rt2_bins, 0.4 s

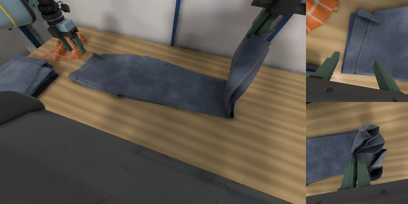R 613 -120 1077, 18 4 -98, 1 -100 -4, 4. L 547 530 909, 0 -12 -99, 0 -99 12, 70. Base. Head 20 58. Camera 187 24 1274, 50 18 -85, 34 -94 0

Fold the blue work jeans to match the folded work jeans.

0 126 181 94 133 121 128 251 128 128 128 128 128 128 92 128 128 128 128 128
